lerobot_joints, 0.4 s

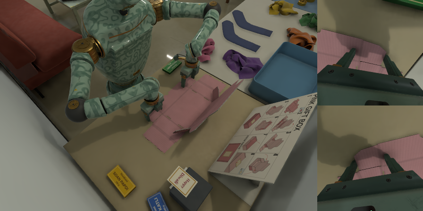R joints 102 47 -86 116 -127 107 -145, 492 -178 815, 0 5 -100, -1 100 5, 80. L joints 114 33 -101 113 -116 94 -129, 488 106 815, 1 -5 -100, -1 100 -5, 82. Torso joints 165. Base. Camera 860 -510 1597, -40 40 -82, 74 67 -3
{"right_j1.pos": 101.6, "right_j2.pos": 46.7, "right_j3.pos": -86.4, "right_j4.pos": 115.9, "right_j5.pos": -126.9, "right_j6.pos": 106.9, "right_j7.pos": -145.4, "right_grip.pos": 73, "left_j1.pos": 113.7, "left_j2.pos": 33.3, "left_j3.pos": -100.8, "left_j4.pos": 112.7, "left_j5.pos": -116.0, "left_j6.pos": 93.7, "left_j7.pos": -128.6, "left_grip.pos": 75, "t1.pos": 165.2, "forward.pos": 0.0, "left.pos": 0.0, "turn_left.pos": 0.0}

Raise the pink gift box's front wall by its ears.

{"right_j1.pos": 104.1, "right_j2.pos": 45.0, "right_j3.pos": -86.7, "right_j4.pos": 115.7, "right_j5.pos": -126.5, "right_j6.pos": 109.5, "right_j7.pos": -145.0, "right_grip.pos": 72, "left_j1.pos": 115.6, "left_j2.pos": 31.8, "left_j3.pos": -100.0, "left_j4.pos": 112.4, "left_j5.pos": -114.8, "left_j6.pos": 95.4, "left_j7.pos": -128.4, "left_grip.pos": 73, "t1.pos": 165.0, "forward.pos": 0.0, "left.pos": -0.2, "turn_left.pos": 0.0}
